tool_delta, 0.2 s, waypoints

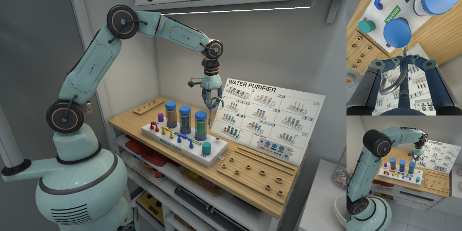R 152 393 798, 3 100 -2, 39 1 92, 4, tips 0 -9 146, 9 5 146, -9 5 146. Base. Camera 591, -3 48 88, 100 5 0

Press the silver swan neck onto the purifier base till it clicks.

R465466501501498500496t500512494i485492490m516491490
